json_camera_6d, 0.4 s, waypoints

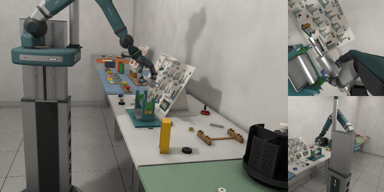R 18 -87 1486, 6 100 -1, 91 -5 42, 33, tips 15 23 124, 21 70 125, 5 71 125. Base. Camera 1389, 6 -96 -26
{"arm": {"position": [0.018, -0.087, 1.486], "rotation": [-0.415, 0.032, 0.909, 0.907, -0.055, 0.417], "gripper": 0.033, "thumb": [0.015, 0.023, 0.124], "index": [0.021, 0.070, 0.125], "middle": [0.005, 0.071, 0.125]}, "base": [0.000, 0.000, 0.000]}

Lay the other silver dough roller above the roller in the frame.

{"arm": {"position": [0.018, -0.089, 1.485], "rotation": [-0.415, 0.033, 0.909, 0.908, -0.055, 0.416], "gripper": 0.018, "thumb": [0.017, 0.050, 0.116], "index": [0.020, 0.052, 0.120], "middle": [0.004, 0.062, 0.123]}, "base": [-0.075, 0.003, -0.096]}
